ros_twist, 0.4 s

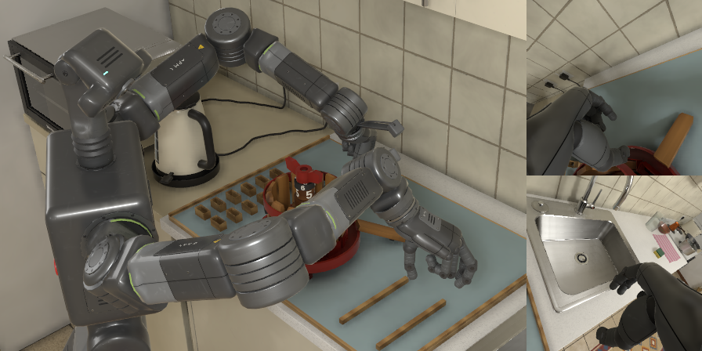R 511 -263 265, 0 0 -100, 91 -43 0, 60, tips 15 9 124, 24 84 125, 6 84 125, -10 40 66, -21 39 59. L 528 212 182, -6 4 -100, -57 -82 0, 27, tips 15 -18 124, 15 -76 126, 6 -43 74, -10 -40 66, -22 -39 60. Base. Camera 70 -1318 1186, 13 83 -53, 98 -20 -7

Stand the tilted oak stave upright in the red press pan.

right_twist: {linear: {x: 0.000, y: -0.002, z: 0.000}, angular: {x: 0.00, y: 0.00, z: 0.00}}
right_gripper: {position: 0.060}
right_thumb: {thumb_x: 0.000, thumb_y: 0.000, thumb_z: 0.000}
right_index: {index_x: 0.000, index_y: 0.000, index_z: 0.000}
right_middle: {middle_x: 0.000, middle_y: 0.000, middle_z: 0.000}
right_ring: {ring_x: 0.000, ring_y: 0.000, ring_z: 0.000}
right_little: {little_x: 0.000, little_y: 0.000, little_z: 0.000}
left_twist: {linear: {x: 0.055, y: -0.052, z: -0.102}, angular: {x: 0.07, y: 0.11, z: 0.70}}
left_gripper: {position: 0.027}
left_thumb: {thumb_x: 0.000, thumb_y: 0.000, thumb_z: 0.000}
left_index: {index_x: 0.000, index_y: 0.000, index_z: 0.000}
left_middle: {middle_x: 0.000, middle_y: 0.000, middle_z: 0.000}
left_ring: {ring_x: 0.000, ring_y: 0.000, ring_z: 0.000}
left_little: {little_x: 0.000, little_y: 0.000, little_z: 0.000}
cmd_vel: {linear: {x: 0.000, y: 0.000}, angular: {z: 0.000}}
